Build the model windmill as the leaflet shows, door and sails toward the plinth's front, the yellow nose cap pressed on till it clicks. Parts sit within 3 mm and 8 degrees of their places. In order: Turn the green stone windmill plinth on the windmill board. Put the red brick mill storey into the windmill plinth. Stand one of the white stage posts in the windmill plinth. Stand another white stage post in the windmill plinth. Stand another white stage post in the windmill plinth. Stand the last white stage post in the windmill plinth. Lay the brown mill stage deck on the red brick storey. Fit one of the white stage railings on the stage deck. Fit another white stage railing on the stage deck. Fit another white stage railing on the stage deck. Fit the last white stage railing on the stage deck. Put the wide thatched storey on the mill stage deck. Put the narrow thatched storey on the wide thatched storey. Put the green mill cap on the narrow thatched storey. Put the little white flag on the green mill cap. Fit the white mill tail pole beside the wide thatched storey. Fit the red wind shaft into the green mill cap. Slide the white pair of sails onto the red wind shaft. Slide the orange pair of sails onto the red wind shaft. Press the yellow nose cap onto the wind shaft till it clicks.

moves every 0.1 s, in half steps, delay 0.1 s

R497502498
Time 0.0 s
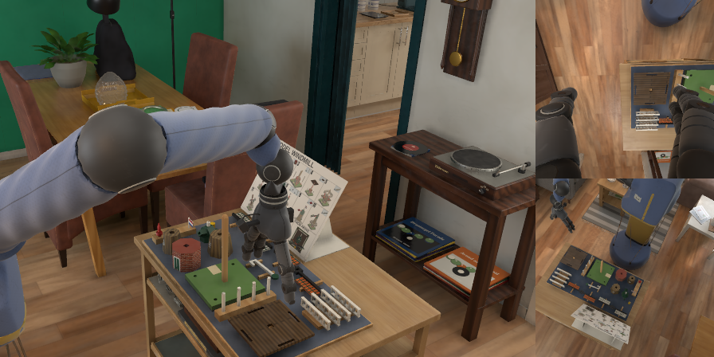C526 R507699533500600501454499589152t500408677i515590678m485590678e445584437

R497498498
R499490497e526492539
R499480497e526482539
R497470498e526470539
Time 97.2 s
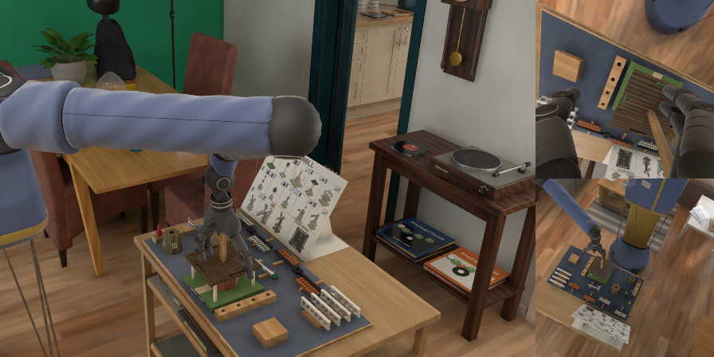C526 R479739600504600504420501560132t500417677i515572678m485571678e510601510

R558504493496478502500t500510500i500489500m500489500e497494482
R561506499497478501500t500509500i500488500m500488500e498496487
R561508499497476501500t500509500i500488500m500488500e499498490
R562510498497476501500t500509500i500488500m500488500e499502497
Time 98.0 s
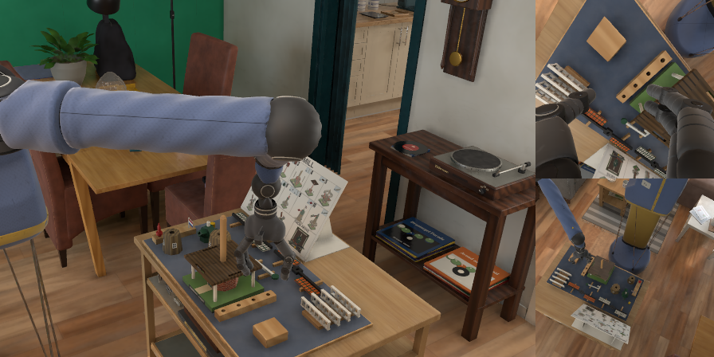C526 R504743598500600502404500530083t500440677i515545678m485546678e509600505

R560508497499476502500t500510500i500488500m500488500e500512507
R561508499497476501500t500511500i500488500m500488500e502506515
R562506502497476501500t500512500i500488500m500487500e503504523
R559510498499476502500t500512500i500488500m500487500e502504520
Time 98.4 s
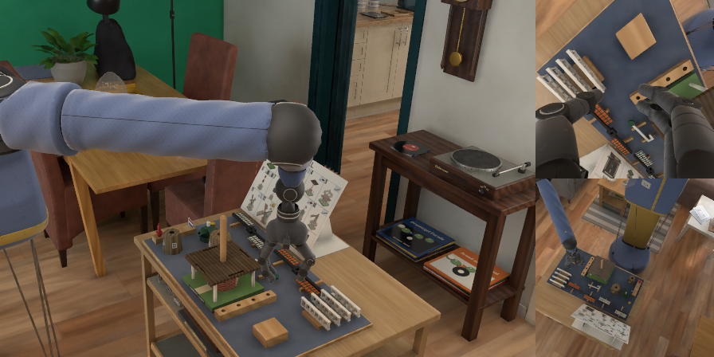C526 R520746597498600500400498509054t500454677i515530678m485530678e510602505

R561506499499478502500t500512500i500493500m500489500
R559508498499478502500t500513500i500494500m500494500
R559508498499476502500t500513500i500496500m500497500
R561508499499476502500t500513500
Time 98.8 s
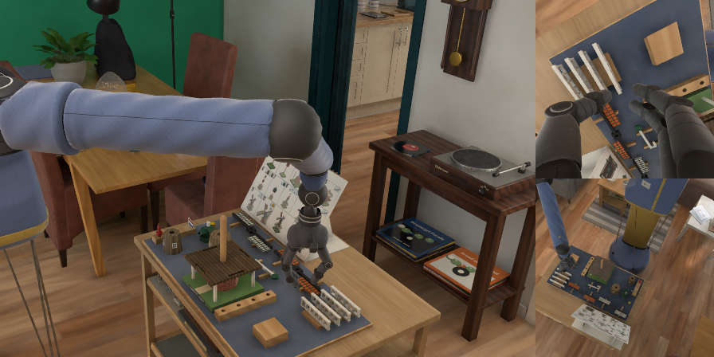C526 R534748597495600499400495492028t500469677i515520678m485519678e510603510

R561508499499476502500t500503499i500497499m500497499
R561508499499476502500t500510496i500491497m500491497
R561508499499476502500t500502499i500498499m500498499e503530534
R561508499499476502500t500510497i500494498m500494498e501532538
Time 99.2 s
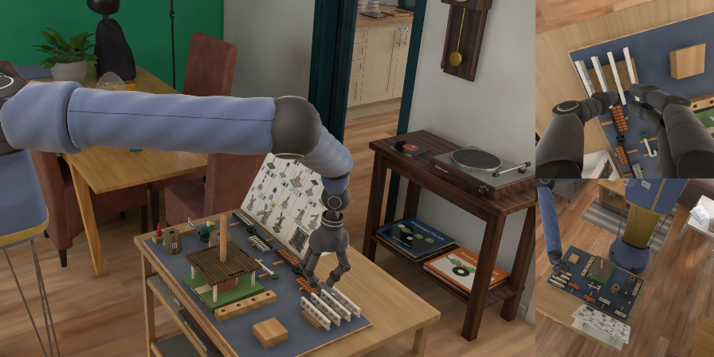C526 R548751597493600497404493474012t500479675i515514677m485514677e511604517

R560508497499478502500t500514496i500491497m500492497e499528541
R561506499501476503500t500499502i500504502m500504502e499534544
R559510498501476503500t500495503m500507502e499540548
R554514500499478502500i500509503
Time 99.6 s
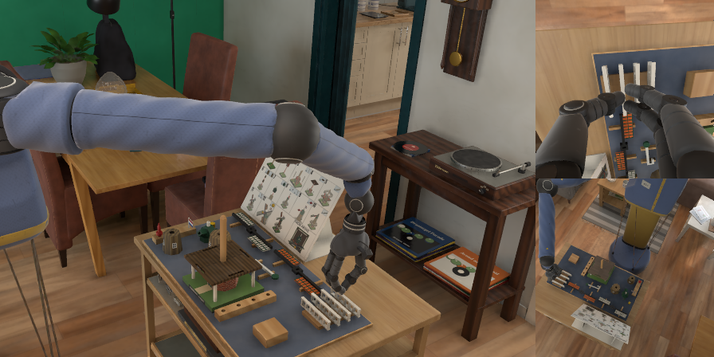C526 R562754596491599496410490457002t500487674i515511676m485511676e511609524

R546518502500482500500
R528526500501490498500
R508532498499496497500
R497522501
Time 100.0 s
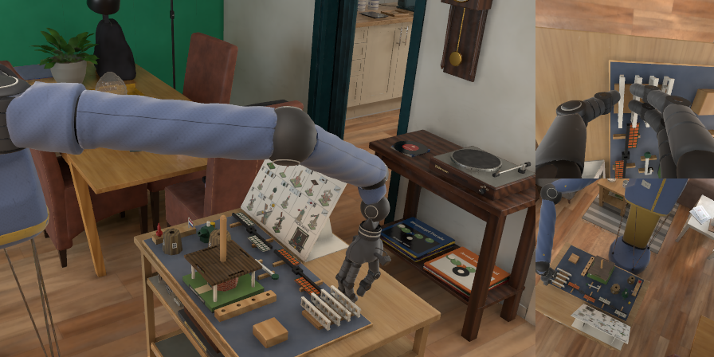C526 R570759596490599495416489447014t500481676i515518678m485517678e510615533

R497504501
hold
hold
R497506501
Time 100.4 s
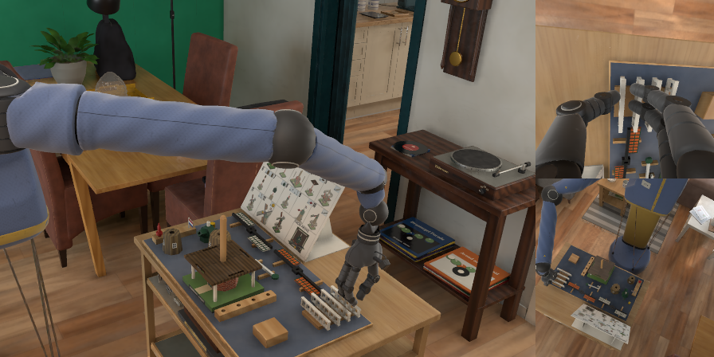C526 R570762596491599495416489447014t500481676i515518678m485517678e510617535

R497516501
R496524500
R495524501
R496518502
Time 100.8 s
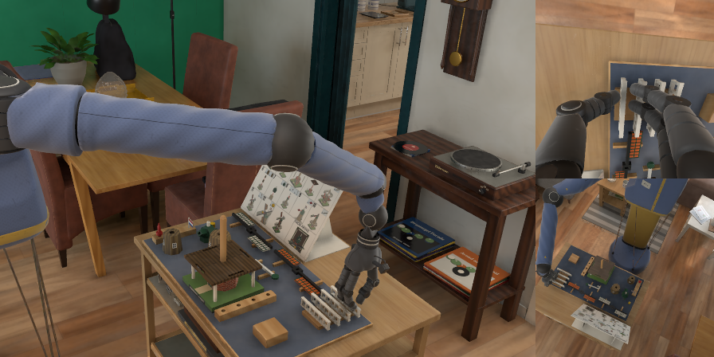C526 R570765596491599494416489447014t500481676i515518678m485517678e510619536

R497508501
R496502500
hold
hold
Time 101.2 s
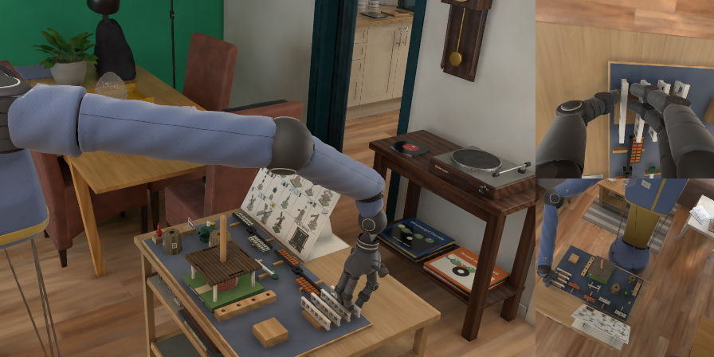C526 R570768596491599495416489447014t500481676i515518678m485518678e509622537

hold
Rt500504500i500494500m500495500
hold
Rt500504500
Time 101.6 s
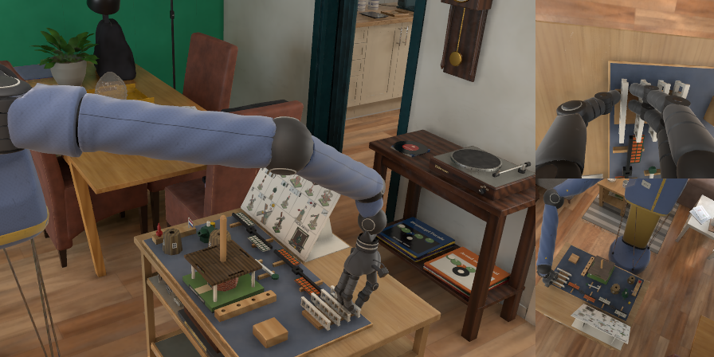C526 R570768596491599495416489447010t500483676i515516678m485516678e509622537

Rt500504500i500494499m500495500
Rt500502499i500497499m500499499
Rt500506497i500494497m500495498
Rt500511495i500491496m500492496
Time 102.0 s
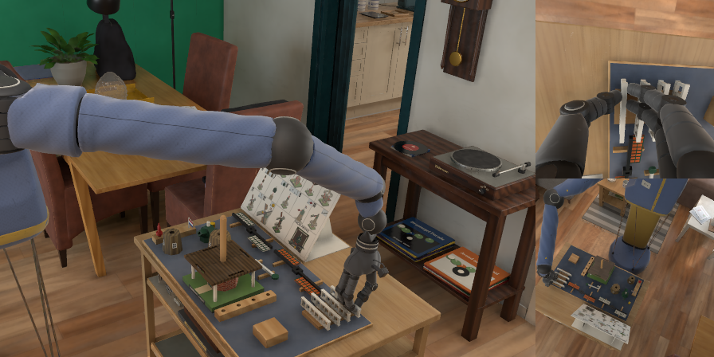C526 R570768596491599495416489447006t500484677i515512679m485513678e509622537

Rt500513495i500491496m500491497
R497490501t500512495
R496474500i500491496
R489456503m500491496
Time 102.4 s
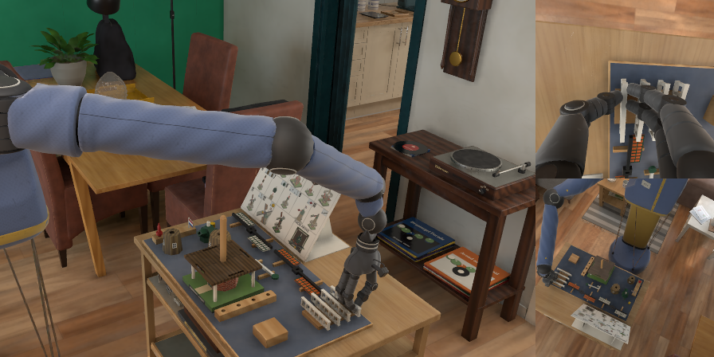C526 R570768596491599495416489447004t500486676i515512678m485512678e509621537

R474442508
R449442518502500501500
R418452532
R397462543502498501500
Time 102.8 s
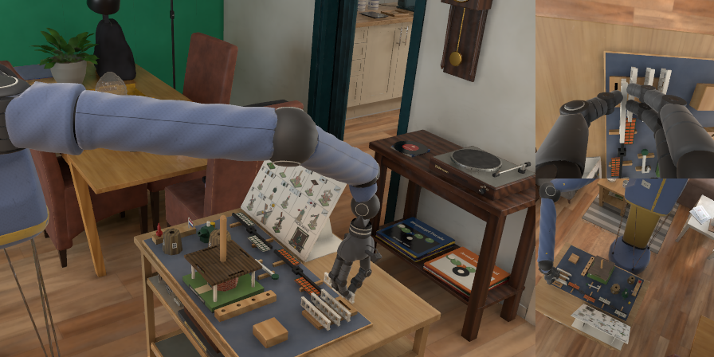C526 R563757599491600496416490447004t500486676i515512678m485512678e510614531

R390466546e504480493
R392466547e500482500
R392466547501498503500e501486505
R392464544
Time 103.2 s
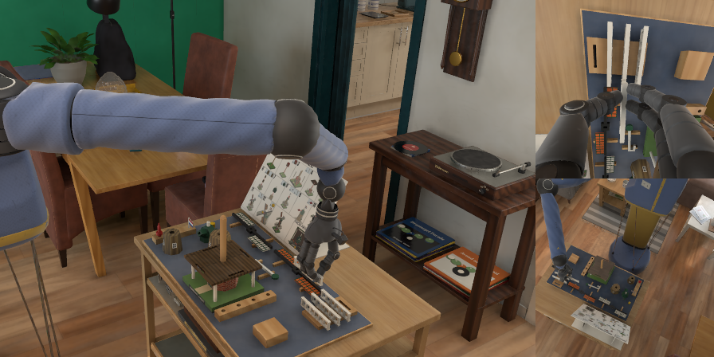C526 R540750609492600496416491446004t500486676i515512678m485512678e511608526

R392466544
R390468546501498503500
R392466547
R393466545
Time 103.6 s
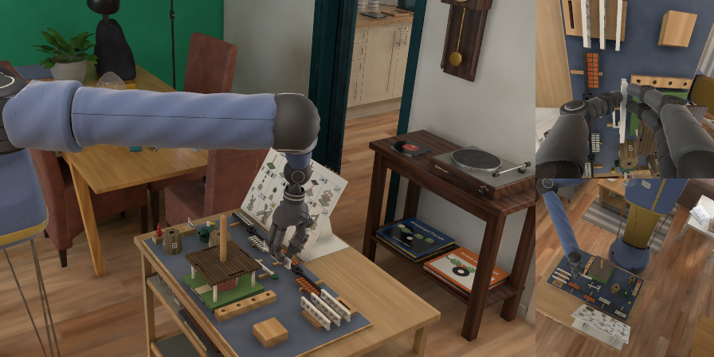C526 R517743619491600497417491445004t500486676i515512678m485512678e511605527

R397470543502500501500
R416484535e500496528
R444506523501498503500
R474518512
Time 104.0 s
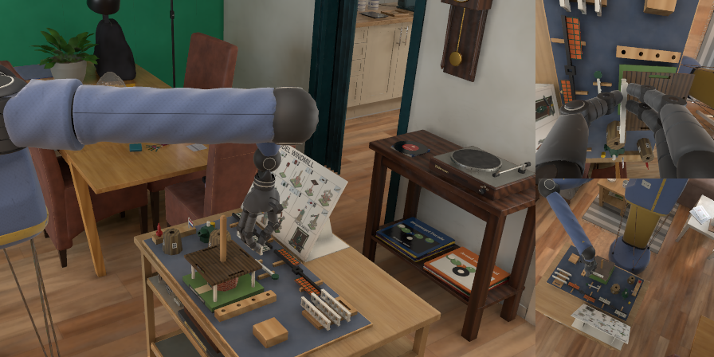C526 R498738627491600497417491445004t500486676i515512678m485512678e511604532

R491520504
R497514501
hold
hold
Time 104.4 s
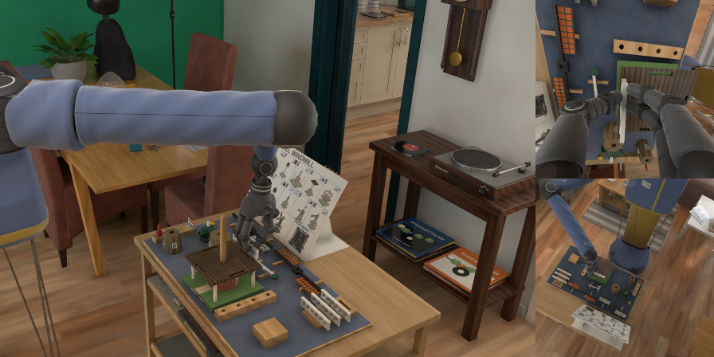C526 R496743628490599497418490444004t500486676i515512678m485512678e510606535

hold
hold
R496500500500502500500
R496504500
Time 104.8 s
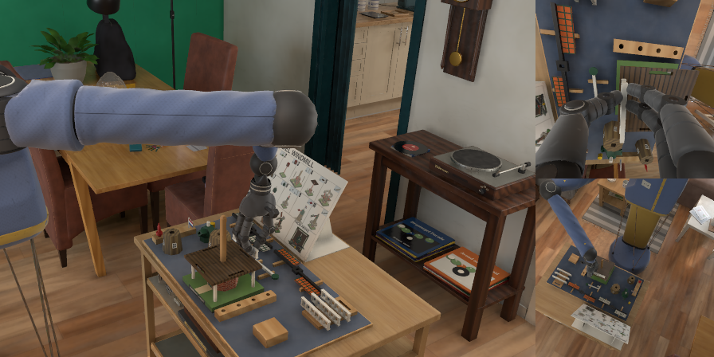C526 R496743628490599497418490444004t500486676i515512678m485512678e510606535

R494508499499502497500
R494508499499504497500
R496508500
R497508501
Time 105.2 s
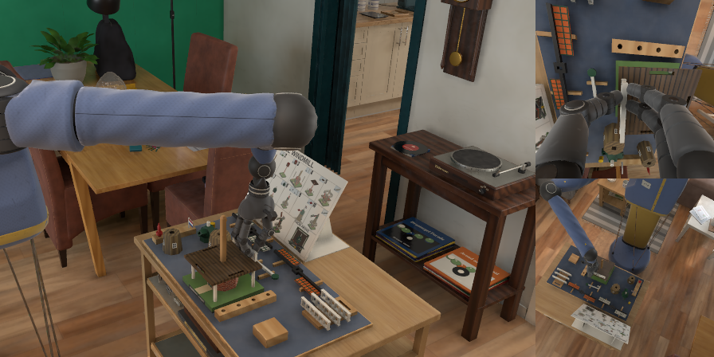C526 R495745628491600497416491446004t500486676i515512678m485512678e510608535

R497506501
R497504501
hold
hold
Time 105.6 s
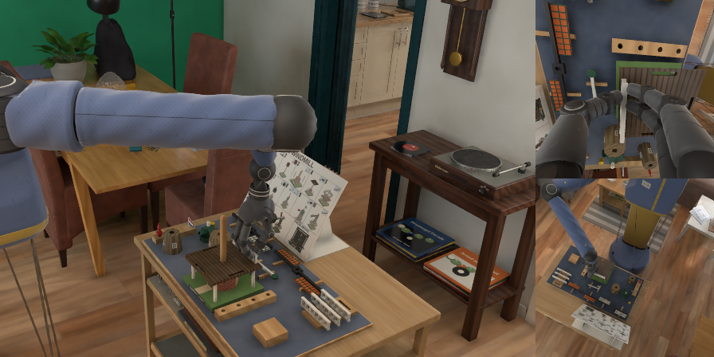C526 R495747628491600497416491446004t500486676i515512678m485512678e510609535

hold
Rt500506498i500496499m500496499
Rt500499500i500499500m500499500
Rt500498500i500501500m500501500
Rt500497500i500503500m500503500
hold
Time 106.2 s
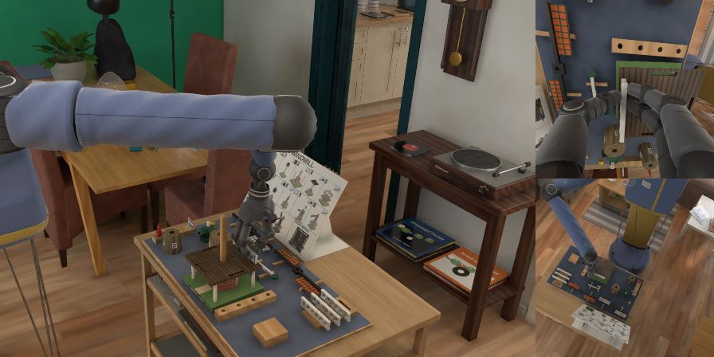C526 R495747628491600497416491446007t500483676i515513678m485513678e510609535

hold
Ri500503500m500502500
hold
R496490500
R497480501t500499500m500501500
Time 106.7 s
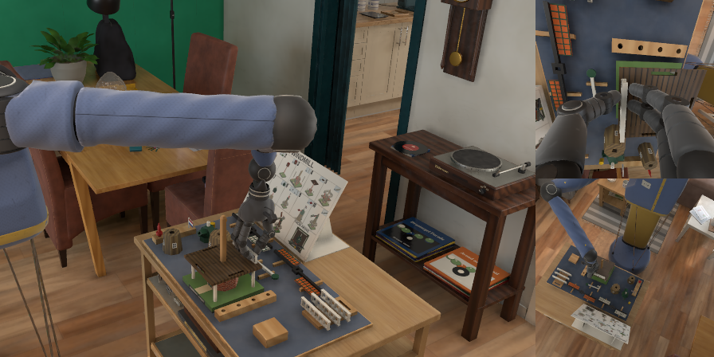C526 R495747628491600497416491446011t500482676i515516678m485516678e510609535

R504466498
R514456492
R538462479e501474475
R569480460
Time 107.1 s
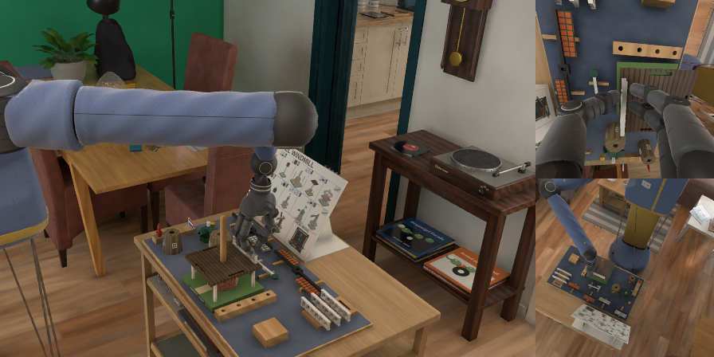C526 R497741627491600498416491446013t500481676i515517678m485517678e511606533

R593494446497502501500
R603500441
R605508442e501498468
R602514443
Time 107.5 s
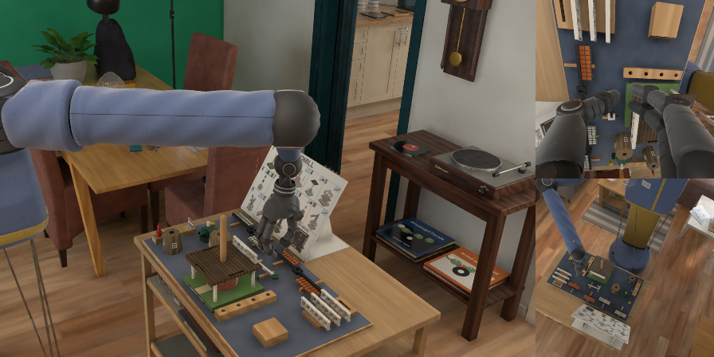C526 R513739618490599497416490447013t500481676i515517678m485517678e511603524

R599522445
R597530444
R599538445498500499500
R599542445e502528515
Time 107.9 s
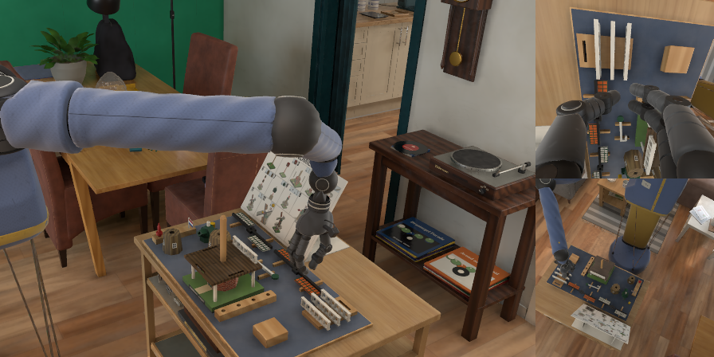C526 R538744604490599497416490447013t500481676i515517678m485517678e511605519

R591546450498500496500
R580548457
R556546469
R525542485
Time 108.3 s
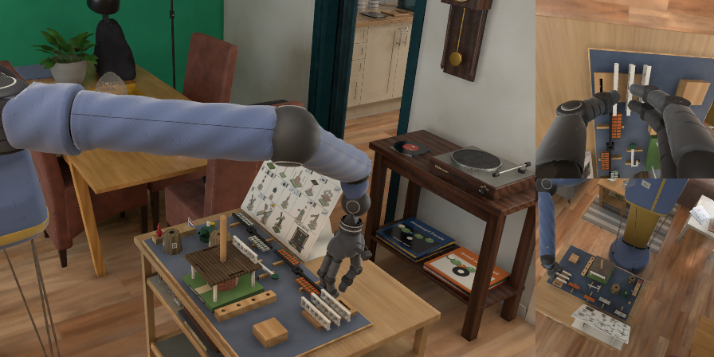C526 R559755593490599495416489447013t500481676i515517678m485517678e511611522

R504528498
R495510501
R495500501
hold
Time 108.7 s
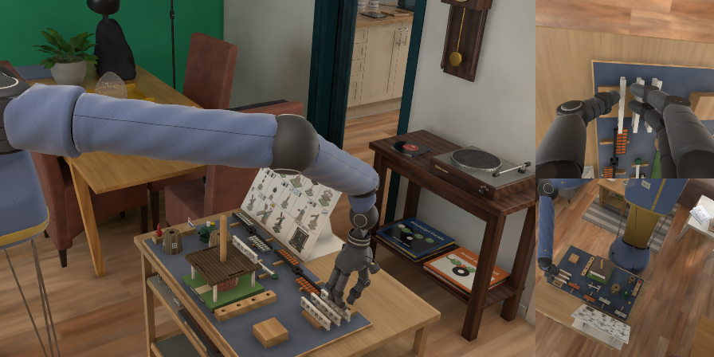C526 R563762591491599495416490447013t500481676i515517678m485517678e511615524

R496496502500500500500
hold
hold
hold
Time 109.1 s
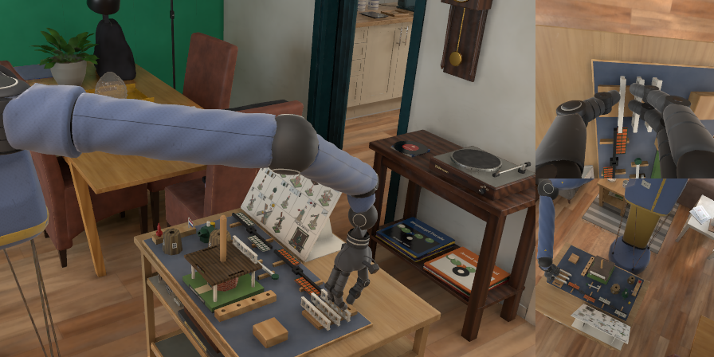C526 R563762591491599495416490447013t500481676i515517678m485517678e511615524

R497506501
R497516501
R497522501
R497522501500502500500
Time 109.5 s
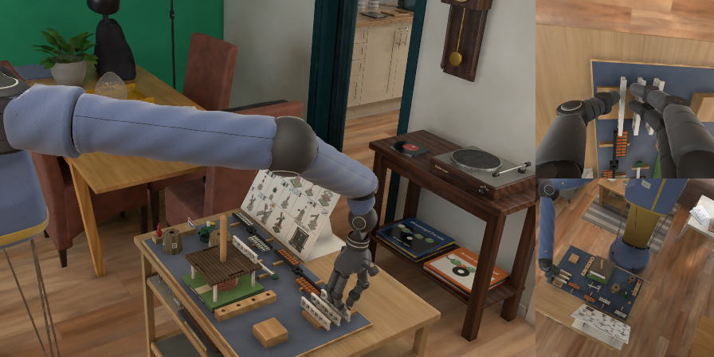C526 R562765591491599495416490447013t500481676i515517678m485517678e510617525

R498518499
R498510499
hold
R496496500
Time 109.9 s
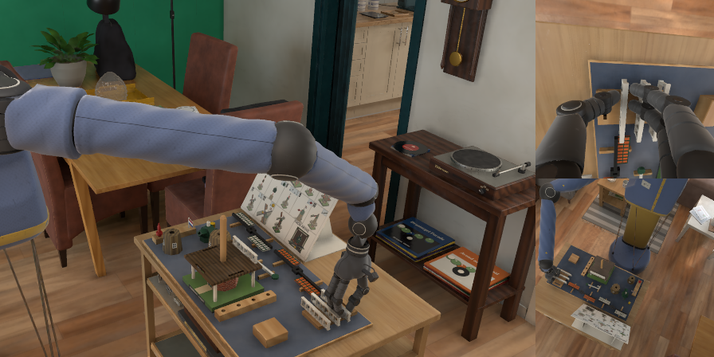C526 R563768591490599495416489448013t500481676i515517678m485517678e510620527

hold
hold
Rt500504500i500496500m500496500
Rt500505500i500495500m500495500
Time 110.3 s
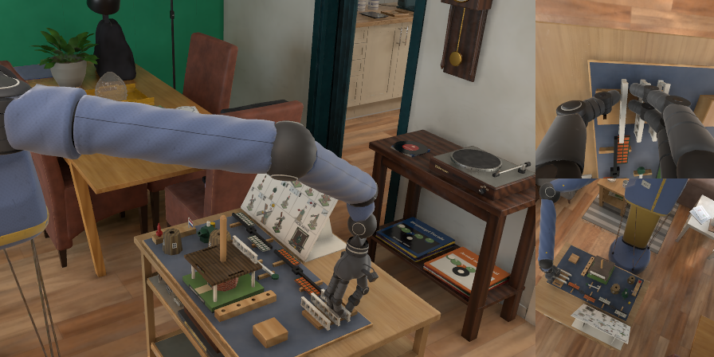C526 R563768591491599495415489448013t500481676i515517678m485517678e510620526

Ri500495500m500495500
Rt500505500i500495500m500495500
Rt500502499i500498499m500498499
Rt500507497i500495498m500495498
Rt500511495i500491496m500492496
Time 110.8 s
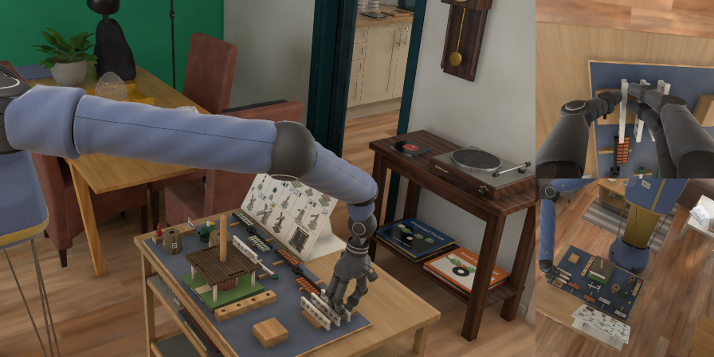C526 R563768591491599495415489448006t500485677i515513679m485513679e510620526

Rt500512494i500491496m500491496
R497494501t500513495i500490496m500490496
R497482501t500512495
R494466499
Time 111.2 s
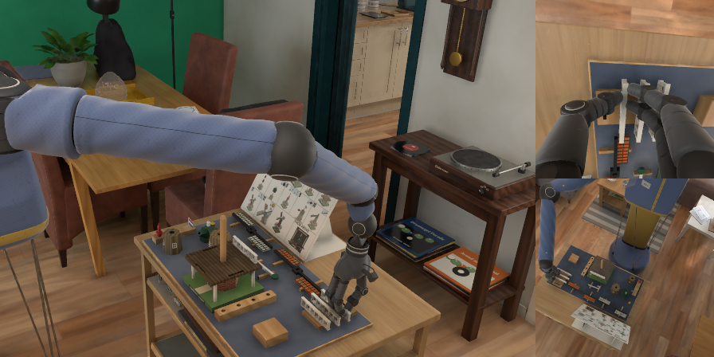C526 R563768591491599495415489448004t500486676i515512678m485512678e510620526

R481446500501508498500
R462434505501518498500e502466466
R432434508499532497500
R403442514499546497500
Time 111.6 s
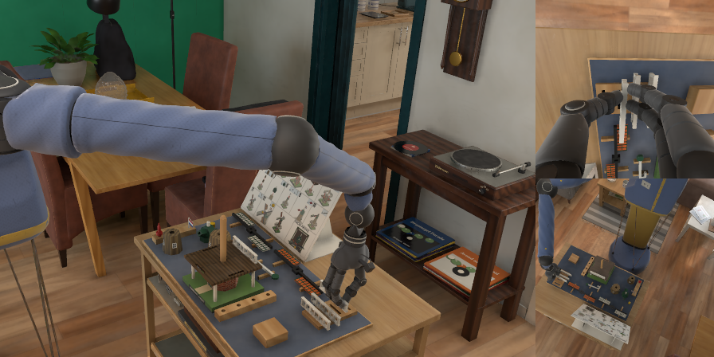C526 R559759592492600496412491453004t500486676i515512678m485512678e511613520

R390448516501554498500
R390448516501556498500
R390448516500556500500e493494454
R389448517502554501500e495494462
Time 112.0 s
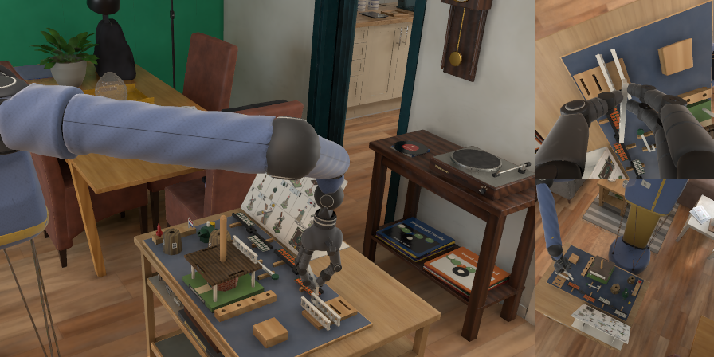C526 R538747595494600500401494488004t500486676i515512678m485512678e510610505

R388448519502554501500
R388448515502554501500
R387448516503554502500
R389452517502556504500
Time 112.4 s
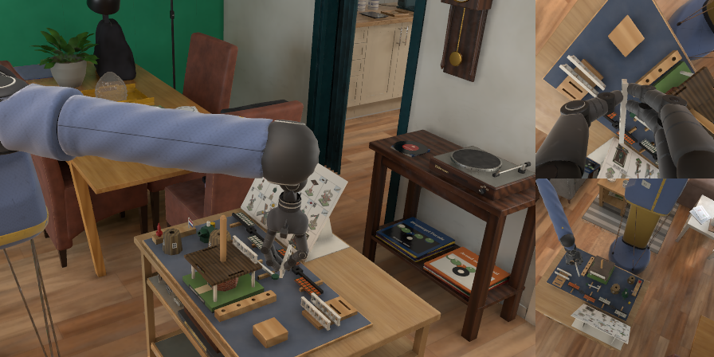C526 R515736598495600503404494529004t500486676i515512678m485512678e508608497

R390470516502556504500e500502500
R392494517502554504500e501510503
R396522517502552504500e502528515
R406544516502548504500
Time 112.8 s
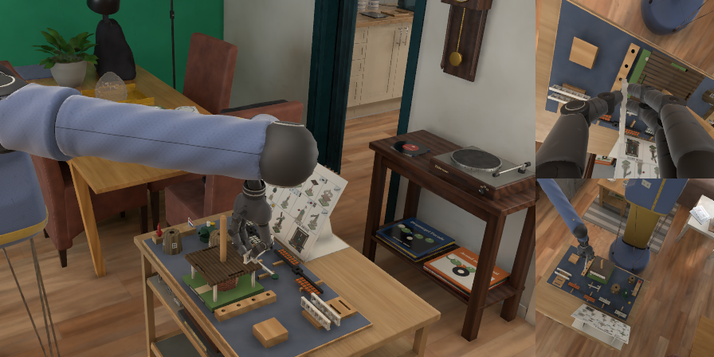C526 R492729602496600507424492564004t500486676i515512678m485512678e508608495

R433550511502534504500
R459546506503520502500
R480534502502508501500
R491520499
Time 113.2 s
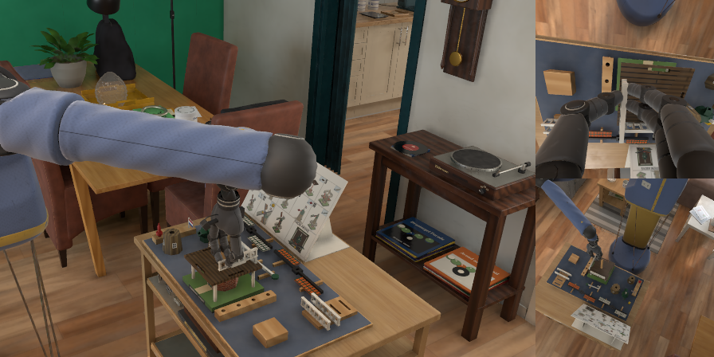C526 R477739604496600509444490582004t500486676i515512678m485512678e508617500

R497508501
hold
hold
hold
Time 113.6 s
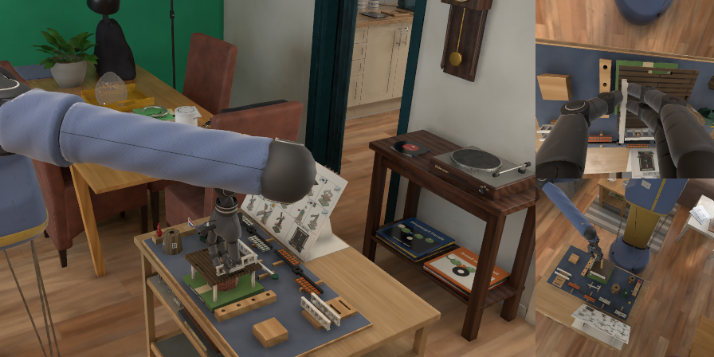C526 R477743604496599509444490582004t500486676i515512678m485512678e508619500

R496500500
R496504500500502500500
R497508498
R498510499
R497510501
